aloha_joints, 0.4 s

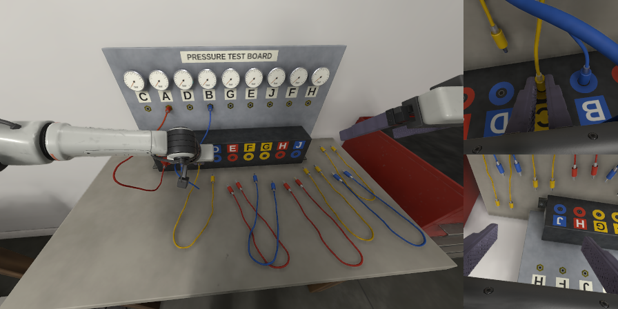R joints 83 89 -52 130 -96 84 -139, 437 -368 276, 65 0 -76, 0 100 0, 128. L joints 95 26 -108 102 -127 69 -92, 585 91 70, 61 1 -80, -1 100 1, 14. Torso joints 360. Base. Head -4 42. Camera 148 -5 487, 74 -5 -67, -7 -100 0
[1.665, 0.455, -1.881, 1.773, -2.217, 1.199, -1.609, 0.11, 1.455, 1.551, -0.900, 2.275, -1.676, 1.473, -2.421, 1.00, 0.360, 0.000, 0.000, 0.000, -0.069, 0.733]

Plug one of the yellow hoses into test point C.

[1.654, 0.458, -1.887, 1.768, -2.279, 1.182, -1.582, 0.00, 1.453, 1.544, -0.902, 2.267, -1.679, 1.475, -2.423, 1.00, 0.360, 0.000, 0.000, 0.000, -0.071, 0.733]
